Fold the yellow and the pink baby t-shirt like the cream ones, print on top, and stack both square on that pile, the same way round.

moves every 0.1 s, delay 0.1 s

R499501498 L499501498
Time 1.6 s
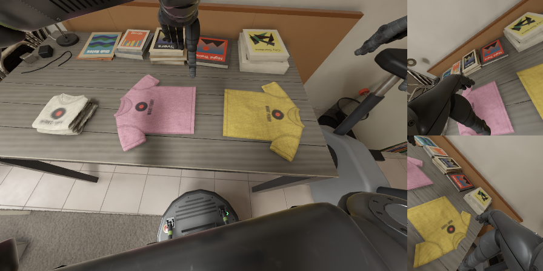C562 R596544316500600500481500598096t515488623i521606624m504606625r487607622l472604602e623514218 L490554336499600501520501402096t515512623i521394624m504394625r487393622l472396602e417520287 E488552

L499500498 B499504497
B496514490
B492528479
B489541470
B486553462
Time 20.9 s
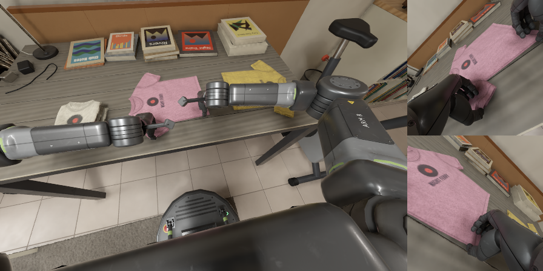C561 R502622349500600500480500598027t515524624i521565626m504567625r488567622l472570609e585565313 L452622320500600501521501402030t515476624i521432625m504431625r488433622l472430609e383562270 E488552

Rt500504500i500494500m500496500r500495500l500495500 Lt500496500i500505500r500505500l500505500
Rt500504500i500494499m500496500r500495500l500495500 Lt500496500i500505500m500504500r500505500l500505500
Rt500504500i500494499m500496500r500495500l500494500 Lt500496500i500505500m500504501r500505500l500506500
R500502499t500505500i500494500m500496500r500495500l500494500 Lt500496500i500505500m500504501r500505500l500506500
Rt500505500m500496500r500494500l500494500 Lt500496500i500505500m500504500r500505500l500506500
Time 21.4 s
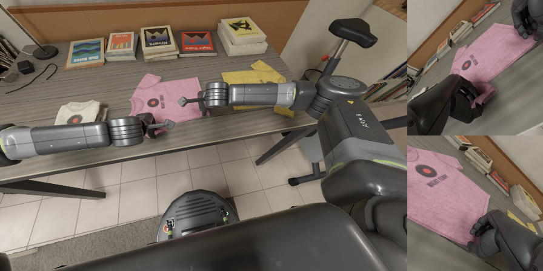C561 R502622349500600500480500598014t515529624i521557625m504560625r488559622l472562609e585565313 L452622320500600501521501402018t515471624i521438625m504437625r488441622l472438609e383562270 E488552

Rt500505500i500495500m500496500r500494500l500494500 Lt500496500i500505500m500505500r500505500l500506500
Rt500505500i500494499m500496500r500494500l501494500 Lt500496500i500505500m500505500r500505500l501506500
Rt500505500i500494499m500496500r500494500l501494500 Lt500495500i500506500m500505500r500506500l501506500
Rt500505500i500495499m500496500r500494500l500494500 Lt500495500i500506500m500505500r500506500l500506500
Rt500506500m500496501 Lt500495500i500506499m500505500r500505500
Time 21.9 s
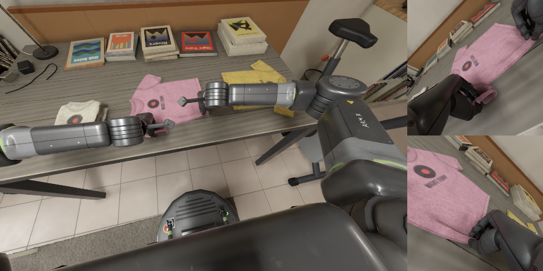C561 R502622349500600500480500598002t515535625i521550626m504554625r487550622l473552610e585565313 L452622320500600501521501402005t515465624i521446626m504445625r488449622l472448610e383562270 E488552

R500502499t500507499m500496500 Lt500495500i500507499m500505500
Rt500503499i500498499m500495500 L500503499499500500500t500494500m500505500
Rt500512497i499494498m500498499 Lt500495499m500506499
Rt502526490i498487494m500495496 Lt500488496i499507497m500503498
Rt504539482i497481491m501492495 L500503498t502474489i498515494m500506496
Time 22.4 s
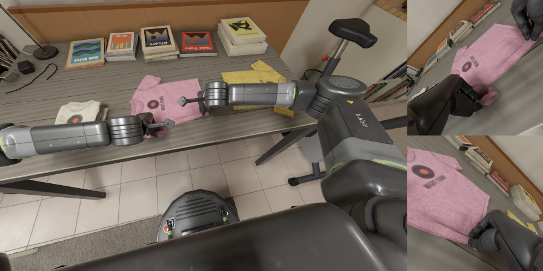C561 R502622349500600500480500598000t515536626i521550626m504550626r488547622l472549610e585565313 L452622320500600500521500402000t515464626i521449626m504450626r488453622l472451610e383562270 E488552

Rt505540479i498477489m501490495 Lt504462481i498521490m501509494
Lt506459479i498523489m501510495
Rm500491495 Lt506460479
Rt505540479
hold
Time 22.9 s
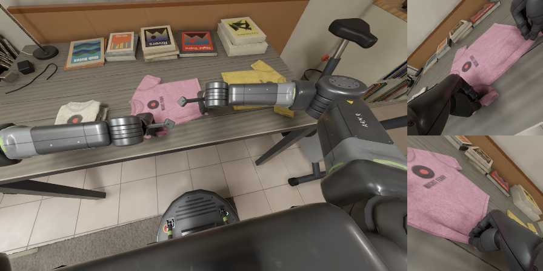C561 R502622349500600500480500598000t515538625i521551626m504548624r488547622l472549610e585565313 L452622319500600500521500402000t514461625i522449626m502451625r488453622l472451610e383562270 E488552

Rt505540479
Ri498476488
R501500499 L499500499
R501498498 L499496500
R501493498501500500500 L500489501t505462480e499487502
R501488497502500501500 L500482501
R501484495503500501500 L500477501
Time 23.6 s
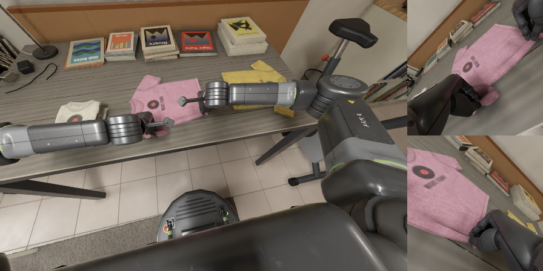C562 R502620348500600500480500598000t516538625i521552626m504548624r488547622l472549610e586564313 L452619320500600500521500402000t515460625i522449626m502451625r488453622l472451610e382558270 E488552

R501483493 L500474501t505462480
R501481494503500500500 L500473502
R502481494503500500500 L499472503501500500500
R502482493504500501500e504488500 L499472503502500500500
R502482493504500501500 L500472502503500501500
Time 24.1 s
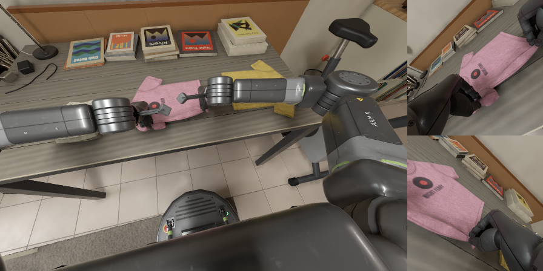C562 R503611346499600505480495598000t516538625i521552626m504548624r488547622l472549610e588560313 L451606321500600501521501402000t515460625i522448626m502451625r488453622l472451610e381552270 E488552

R502482493504500501500 L500472502504500501500e500481500
R502482492504500501500 L500472502505500501500
R502483493504500501500 L500473502506500501500
R502485493505500501500 L500476502506500501500
R502488494504500501500 L500480502505500501500
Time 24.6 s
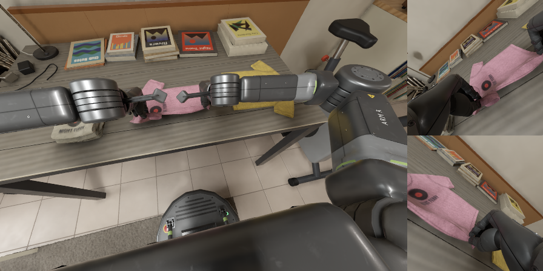C561 R503602343497599512480487597000t516539625i521552626m504548624r488547622l472549610e590557312 L451592323498600509521509403000t515460625i522448626m502451625r488453622l472451610e381545270 E488552

R502491495503500500500 L499485501504500501500
R501494497502500500500 L500491500
L500496500
hold
hold
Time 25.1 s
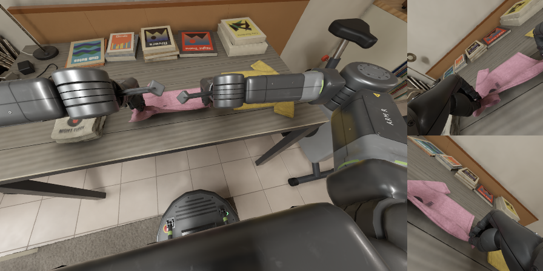C561 R504598341497599517480483597000t516539625i521552626m504548624r488547622l472549610e590556312 L451586324497599513521513403000t515460625i522448626m502451625r488453622l472451610e381543270 E488552

hold
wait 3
R501496497501500500500 L500495498502500501500
R501490496502500501500 L500489498503500501500
R502482494504500501500 L501481498504500501500
R502477493504500501500e501485501 L501476497505500501500e500484498
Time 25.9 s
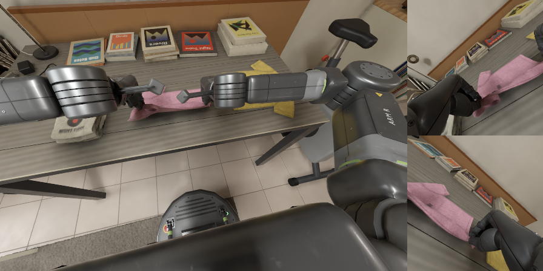C561 R504594340496598519480480596000t516539625i521552626m504548624r488547622l472549610e591554312 L451582324496599516520517404000t515460625i522448626m502451625r488453622l472451610e381542269 E488552

R502472492505500501500e501482501 L501471496506500501500e500480497
R502469492505500501500e501481500 L500468496507500501500
R502467492506500501500 L501466496507500502500
R502467492506500501500 L501466496507500502500
R502468492506500501500 L501466496507500502500
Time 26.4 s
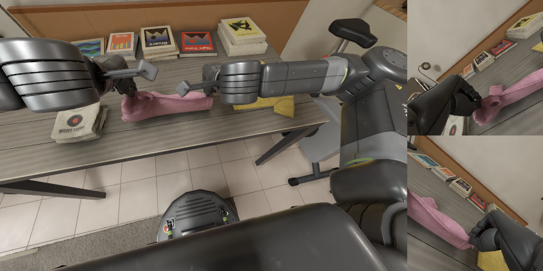C561 R505578337494596528481471594000t516539625i521552626m504548624r488547622l472549610e591547312 L451565323494596528520528406000t515460625i522448626m502451625r488453622l472451610e382533268 E488552

R502468492506500501500 L501467496506500501500
R502467492506500501500e499480499 L501467496506500501500
R502468491505500501500e499478498 L501467496506500501500
R501467492506500501500 L501466495506500502500
R501467492506500501500 L502466494507500502500
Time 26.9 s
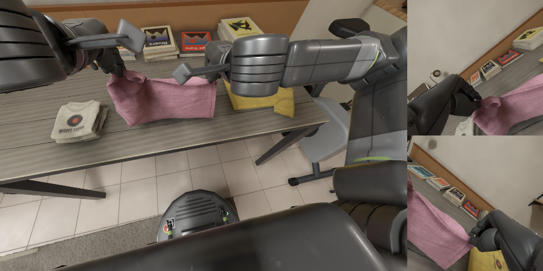C561 R506562334493592538481462590000t516539625i521552626m504548624r488547622l472549610e591538311 L451548321492592538519538410000t515460625i522448626m502451625r488453622l472451610e383525266 E488552

R501467492506500501500 L502467494506500502500e503480494
R502468493506500501500 L501467495506500501500
R501470493506500501500 L501468495506500501500
R501473494505500501500e498482496 L501472495505500501500
R501479495504500501500e499485496 L501479495504500501500
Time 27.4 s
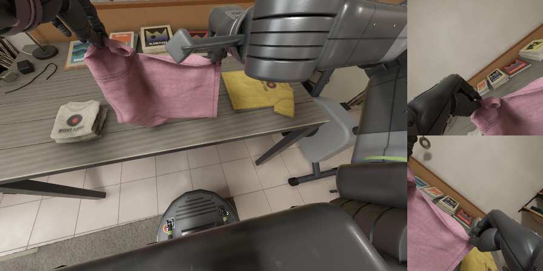C562 R506546331491588546482453586000t516539625i521552626m504548624r488547622l472549610e590531311 L452532320490588546518547414000t514460625i522448626m502451625r488453622l472451610e384518264 E488552

R501485497e499487496 L501485496
R501493498 L501493498
R500498499501500500500 L500498499501500500500
hold
hold
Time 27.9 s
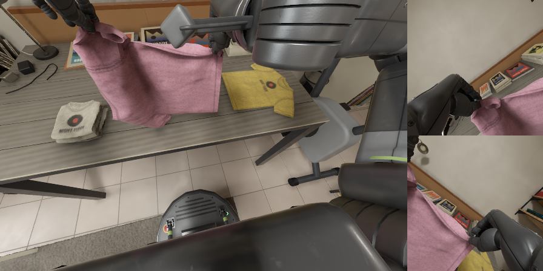C561 R506541330490587549482450585000t516539625i521552626m504548624r488547622l472549610e590527310 L452527319489587549518550415000t514460625i522448626m502451625r488453622l472451610e385515263 E488552

L500501499500500500500
hold
hold
hold
hold
hold
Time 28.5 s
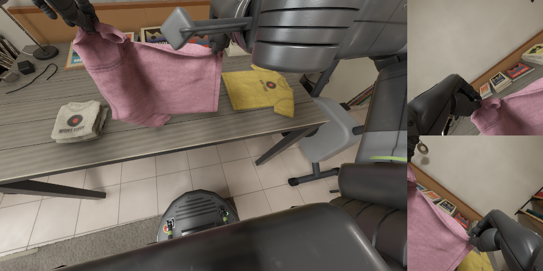C561 R506541330490587549482450585000t516539625i521552626m504548624r488547622l472549610e590527310 L452527319489587549518550415000t514460625i522448626m502451625r488453622l472451610e385516263 E488552

hold
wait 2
R500505501 L500503501
R499509504499500500500 L499506504
R499514509 L498509508499500500500
R498516513499500500500 L497511512498500500500
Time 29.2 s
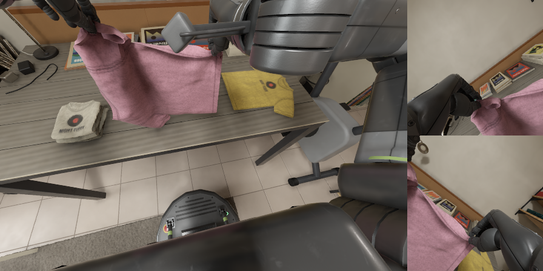C561 R506543332490587548482451585000t516539625i521552626m504548624r488547622l472549610e590529310 L452529320489587549518550415000t514460625i522448626m502451625r488453622l472451610e384517264 E488552

R497518516498500500500 L496513516498500499500
R496518519498500500500 L496515519498500499500
R495516522498500499500 L495515522498500499500
R495515524497500499500 L495515524497500500500
R495515524497500500500 L495515524497500499500e502506505
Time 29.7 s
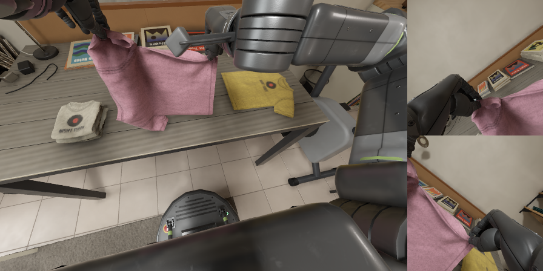C561 R504551341491589545482454587000t516539625i521552626m504548624r488547622l472549610e590536311 L450535330490589545518546413000t514460625i522448626m502451625r488453622l472451610e384523266 E488552

R495516523497500500500 L495516523497500499500
R495517521497500499500e497506503 L495517521497500499500
R495517520497500499500e498503502 L495518521497500499500
R496519521497500499500 L495519521497500499500
R496519520497500500500 L496519520497500499500
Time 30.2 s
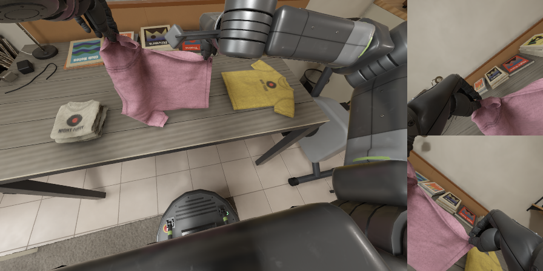C562 R502560353492592539481460590000t516539625i521552626m504548624r488547622l472549610e589539312 L447543341492592539519540410000t514460625i522448626m502451625r488453622l472451610e384527269 E488552

R496520520496500500500 L496520520497500500500
R496520520496500500500 L495519520497500500500
R496519520496500499500 L495519520497500499500
R496520520497500499500 L495520520496500499500
R496519520497500499500 L496520520496500499500
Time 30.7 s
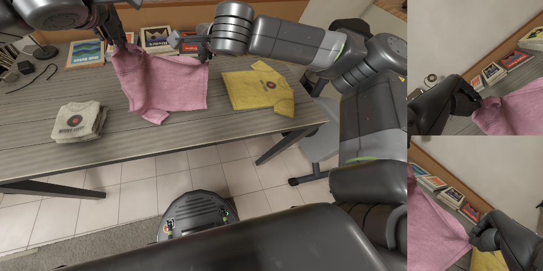C561 R500569363494594533481466592000t516539625i521552626m504548624r488547622l472549610e586545314 L445553352493594533519534408000t514460625i522448626m502451625r488453622l472451610e386533273 E488552

R496520520496500499500 L496519520496500499500e507503508
R495519520496500499500 L496519520497500499500
R496520520496500500500e490503504 L495519520497500499500
R496520520497500500500 L495520520496500499500
R496519520497500499500 L495520519496500499500
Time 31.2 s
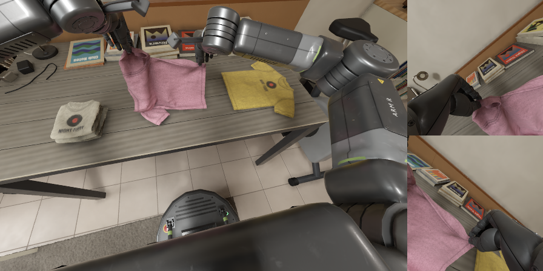C562 R498579373495596526481474594000t516539625i521552626m504548624r488547622l472549610e581548316 L443563362494596527520527406000t514460625i522448626m502451625r488453622l472451610e389536276 E488552

R496520520496500499500 L496520519496500499500
R496520520496500499500 L496520519497500499500
R496520519496500500500 L496520520496500499500
R496520519496500499500 L496520519496500499500
R496520519496500499500 L496520519496500499500
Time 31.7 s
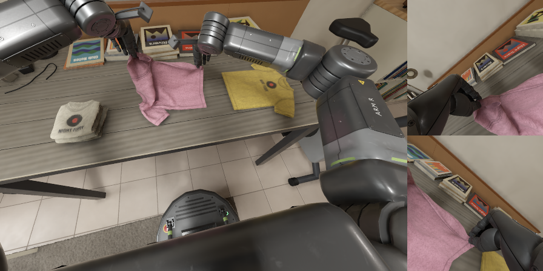C562 R496589384496598519480481596000t516539625i521552626m504548624r488547622l472549610e574552318 L441573372496598519520519404000t514460625i522448626m502451625r488453622l472451610e394541281 E488552

R496520520497500499500 L495520519497500500500
R496520519497500500500 L496521520496500499500
R496521519496500500500 L495520519496500499500e516504511
R496519518496500499500 L496519518497500499500
R497517515497500499500 L497516515497500500500
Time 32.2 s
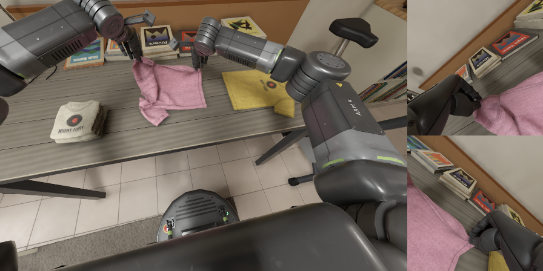C562 R493599394497599512480488597000t516539625i521552626m504547624r488547622l472549610e565556319 L438583382498599511520512403000t514460625i522448626m502451625r488453622l472451610e401544286 E488552

R498513511498500499500 L497514511
R499509508 L498509508499500500500
R499505504 L499505504
R500502501500501500500
L501500499500499500500
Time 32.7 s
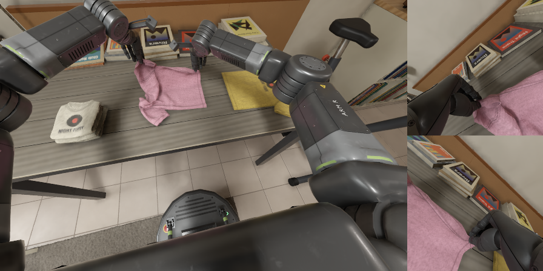C562 R493604398499600509480491598000t516540625i521552626m504547624r488547622l472549610e560558320 L437588387498600509520509402000t514460625i522448626m502451625r488453622l472451610e405546289 E488552

hold
hold
hold
hold
R499503502e495496501 L499502503
R499505506 L497505508
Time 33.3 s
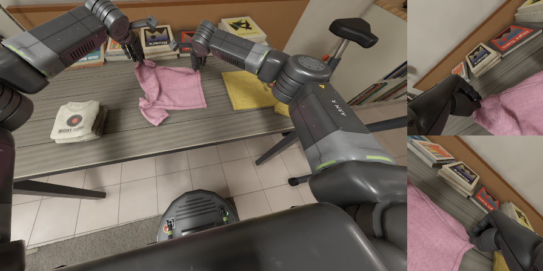C562 R492604399499600508480491598000t516540625i521552626m504547624r488547622l472549610e560557320 L437588387498600508521509403000t514460625i522448626m502451625r488453622l472451610e406546289 E488552

R498508510 L496508514
R498510513 L496509516
R497512513 L496511515
R498511512 L496512512
R498511507 L497513507
